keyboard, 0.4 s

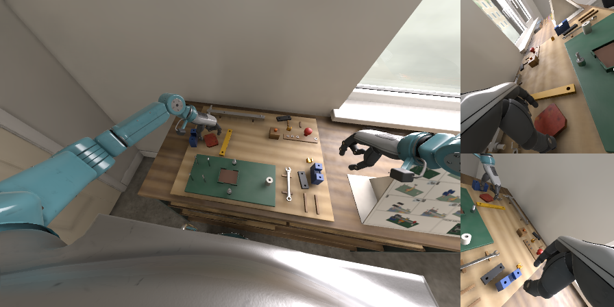R 344 388 226, 0 100 0, -18 0 98, 19, tips 15 23 124, 15 71 126, 7 43 74. L -91 538 436, 0 100 0, -93 0 -36, 45, tips 15 -6 125, 15 -88 125, 6 -43 74. Base. Camera 587, 0 85 53, 100 0 0

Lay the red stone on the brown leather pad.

L> f21 s1
